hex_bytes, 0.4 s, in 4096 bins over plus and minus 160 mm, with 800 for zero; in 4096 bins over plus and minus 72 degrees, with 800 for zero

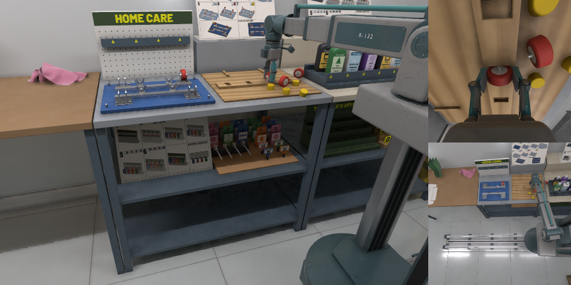R 259 365 1281, 0 100 0, 28 0 -96, 48. Base. Camera 1202, 1 49 87, 100 -1 0

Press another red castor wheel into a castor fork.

7F880470C80080080099C800800800
